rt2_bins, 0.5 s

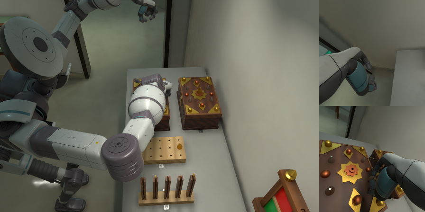R 685 110 151, 0 0 -100, 64 77 1, 4, tips 25 40 133, 28 74 135, 9 56 78. L 623 557 375, -1 0 -100, -77 -64 1, 10, tips 24 -37 133, 26 -79 135, 9 -54 93. Base. Camera 587 -807 1130, 6 66 -74, 100 -6 2

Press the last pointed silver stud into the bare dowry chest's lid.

0 128 128 120 128 128 128 255 129 134 125 129 123 125 128 128 129 128 128 128 128 128 128 233 128 128 128 128 128 128 128 128 128 128 128 128
